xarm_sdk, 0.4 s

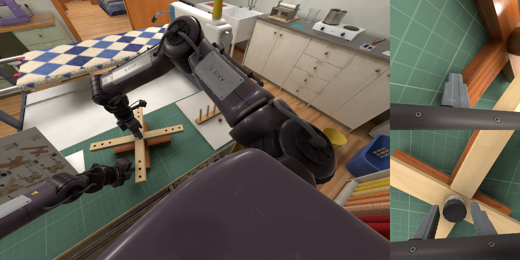R 569 -95 124, 0 0 -100, -100 -9 0, 48. L 475 4 21, 17 -55 -82, 24 -78 57, 0. Base. Head -44 54. Camera 110 -50 657, 42 -41 -81, -69 -72 0
right.set_servo_cartesian([569.4, -94.6, 123.8, -179.9, -0.2, -85.1])
right.set_gripper_position(372)
left.set_servo_cartesian([474.7, 4.0, 20.7, 145.1, -0.1, 17.1])
left.set_gripper_position(0)
base.move(0.0, 0.0, 0.0)
head.move(-43.8, 54.1)

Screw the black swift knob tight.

right.set_servo_cartesian([569.5, -95.0, 123.5, -180.0, -0.2, -72.1])
left.set_servo_cartesian([474.7, 4.2, 20.4, 145.0, -0.1, 17.1])
